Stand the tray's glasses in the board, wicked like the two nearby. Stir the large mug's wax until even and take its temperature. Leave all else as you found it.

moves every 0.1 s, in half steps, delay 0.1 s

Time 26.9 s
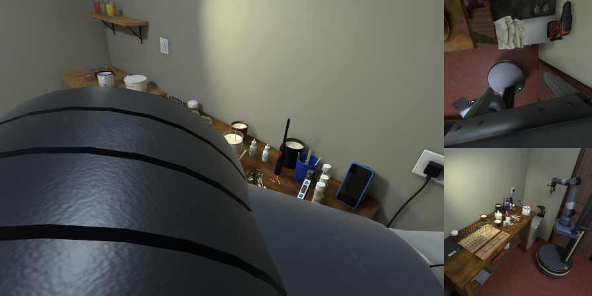C532 R572596274499600500581501441110e491517260

hold
E510500
E536501
E569503
E597504
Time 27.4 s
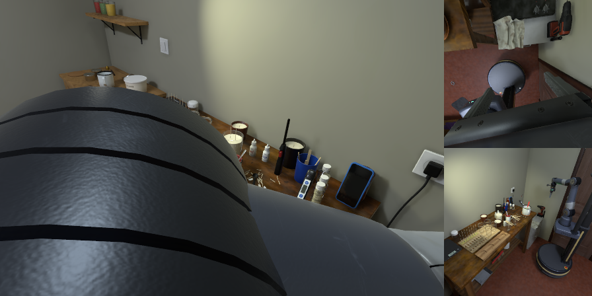C532 R572596274499600500581501441110e491517260

E609504
E600504
E572503
hold
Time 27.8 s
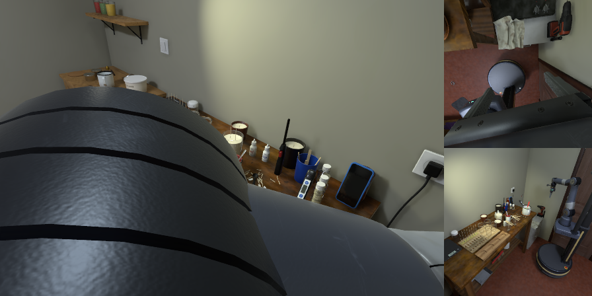C532 R572596274499600500581501441110e491517260

hold
hold
hold
hold
hold
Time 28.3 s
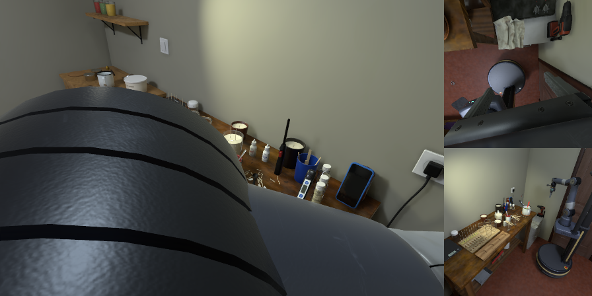C532 R572596274499600500581501441110e491517260

hold
B501502500
B502506499
B504511498
B506517498
B507524497
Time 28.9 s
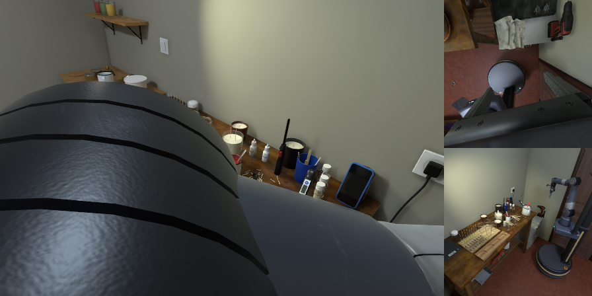C532 R571596275499600500581501441110e490517262

B509530496
B511535496
B513539496
B515543494
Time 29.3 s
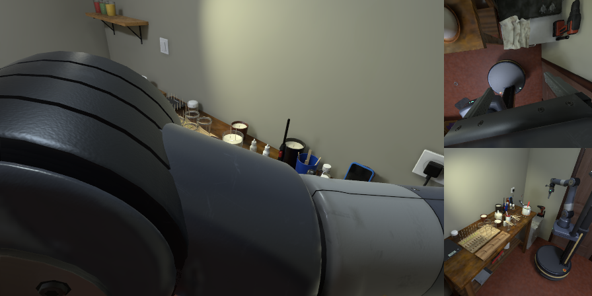C532 R564596285499600500580501440110e482517272

B516548493
B518553493
B519557493
B520560493
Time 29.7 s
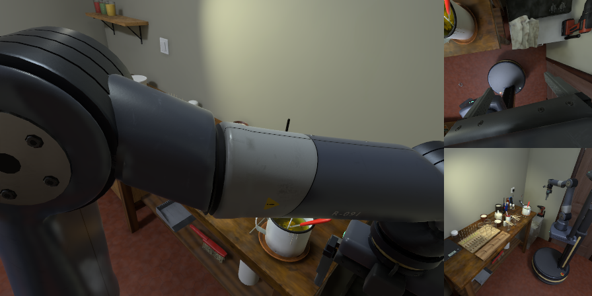C532 R552596300499600500579501439110e471517290

B520562492
B522565492
B523567492
B523568492
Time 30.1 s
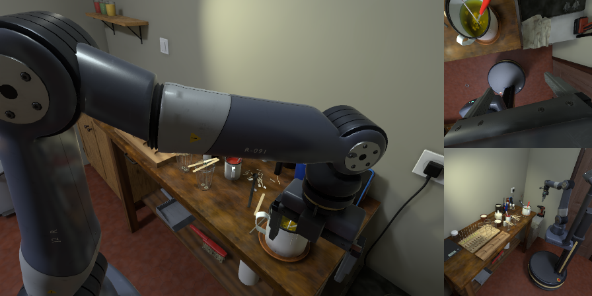C532 R537596322499600500578501437110e455517313

B523569491
B523570491
B523571491
B523570491
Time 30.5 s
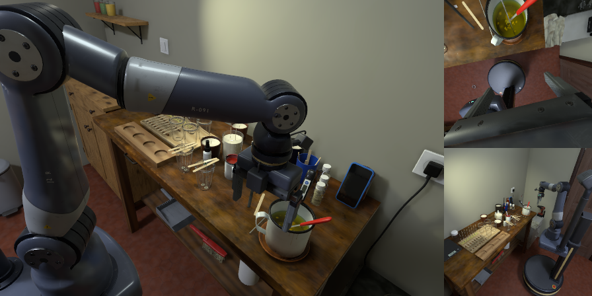C532 R523596343499600500576501435110e439517339

B523568491
B523566491
R500500500 B522565492
B520561493
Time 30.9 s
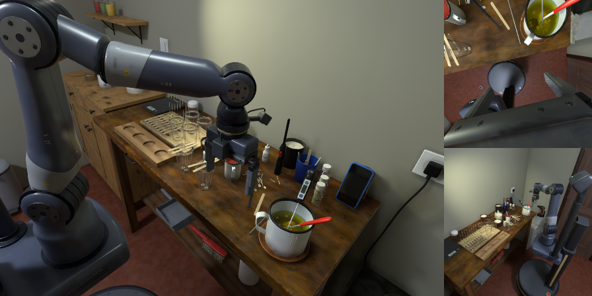C532 R505596370499600500574501433110e423517366

B519559493
B519556492
B518552493
B516548494
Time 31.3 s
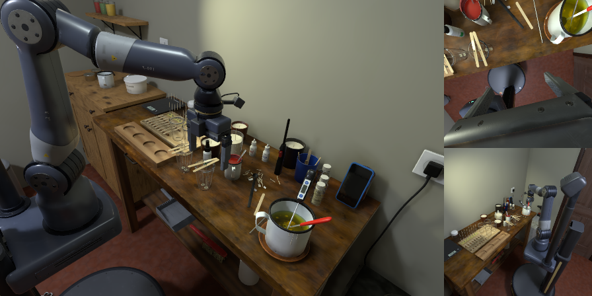C532 R492596391499600500573500431110e410517389

B514543495
B512538495
B511533496
B509528496
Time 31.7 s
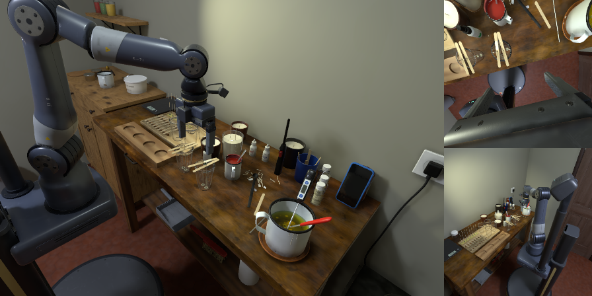C532 R484596406499600500572500430110e401517406

B507522497
B505516498
B504510499
B502505499
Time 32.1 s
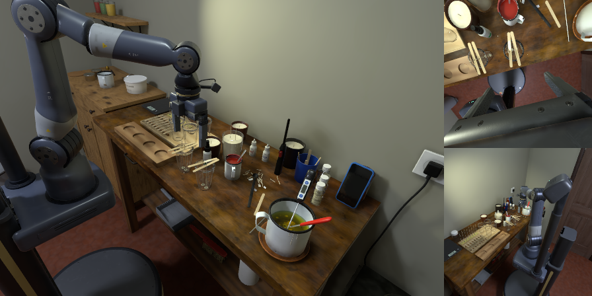C532 R478596416499600500571500429110e396517415

hold
hold
hold
hold
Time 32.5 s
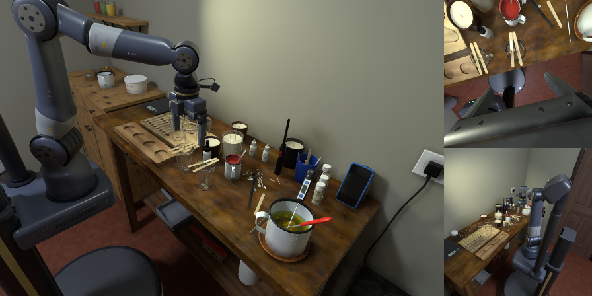C532 R478596417499600500571501429110e396517416

R492506527500504500472
R486514558500510500500
R478520582500514500500
R474522594500516500500
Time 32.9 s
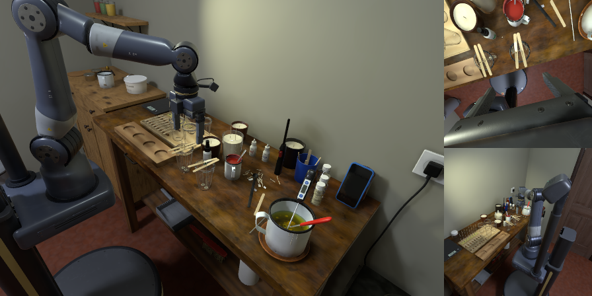C532 R476597423499600500568500427100e395517417

R474524602502518499500
R474524602502518499500
R474524602502516499500
R472526603501516502500
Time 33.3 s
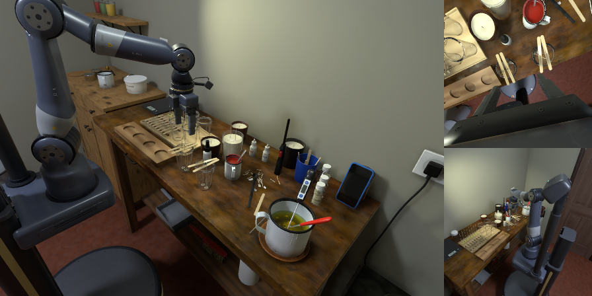C532 R471603444500600500558500419082e394517421

R473526600501518502500
R474526602502518499500
R475524603502516499500
R474524602503516501500
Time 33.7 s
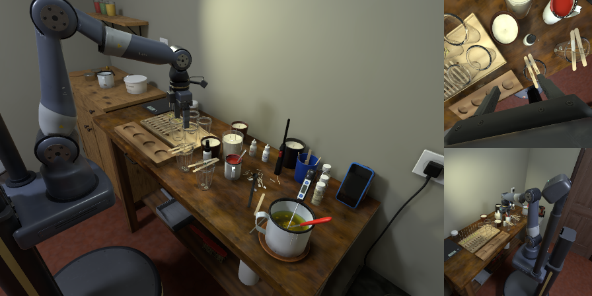C532 R465608463499600499549500413082e396518428

R475524599503518501500
R474524602502518499500
R475524599500516500500
R475522596501516502500
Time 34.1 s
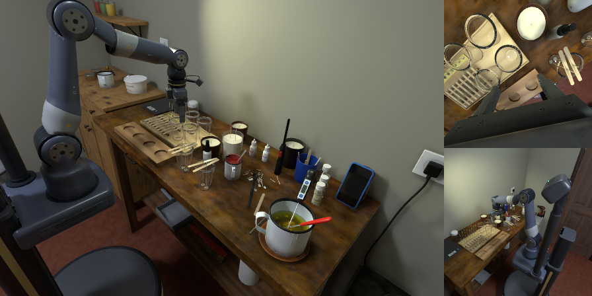C532 R459614488500600499536499407082e400521437

R480518578503514501500
R485514556503510501500
R493506529
hold
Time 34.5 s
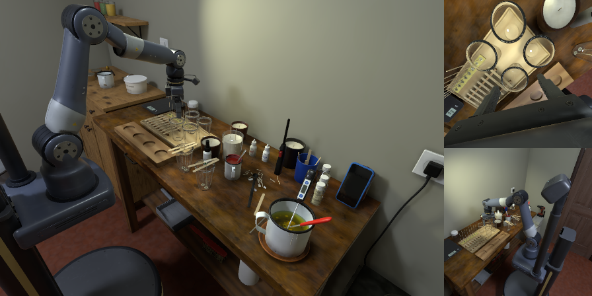C532 R454618506500600500526500403082e404525447

R501498497
hold
hold
hold
